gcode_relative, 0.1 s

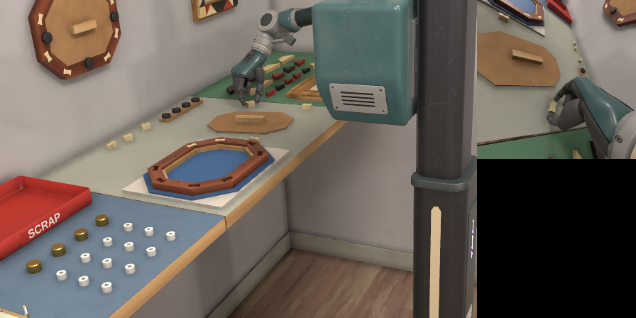R 555 -395 21, 1 4 -100, 43 90 4, 18, tips 15 24 124, 15 70 125, 6 43 74, -10 40 66, -22 39 60. Base. Camera -379 1159 577, 50 -78 -38, -86 -50 -9

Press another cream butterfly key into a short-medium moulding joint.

G91 G1 X0.0 Y0.0 Z0.0 A0.0 B0.0 C0.0 S12.2
M100 (thumb) 0.1 2.8 0.0
M100 (index) 0.1 -2.0 0.0
